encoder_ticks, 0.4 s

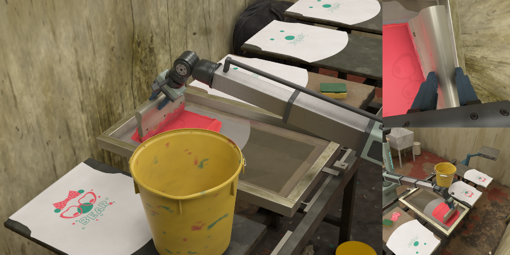R joints -7 103 208 223 -5 -65 97, 1085 108 118, 61 0 -79, 79 0 61, 33. Camera 1 1410 1091, 50 -68 -54, -83 -56 -6
1970,3220,208,223,1994,1304,3157,33

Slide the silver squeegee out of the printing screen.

1971,3220,208,224,1994,1304,3157,43
